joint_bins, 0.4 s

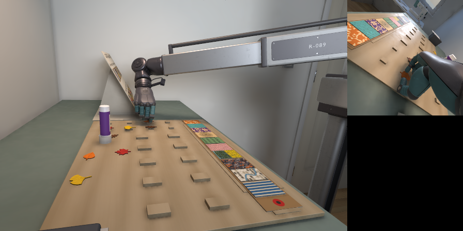R joints 36 80 325 34 -100 -119, 688 -349 871, 0 4 -100, 12 99 4, 3, tips 18 30 104, 19 63 104, 7 33 79, -8 29 72, -16 30 62. Torso joints 706. Base. Camera 880 365 1100, -37 -89 -26, -93 36 5

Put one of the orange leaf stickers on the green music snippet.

128 130 127 128 126 129 0 128 128 128 128 128 128 128 127 125 128 127 125 128 129 127 128 128 128 128
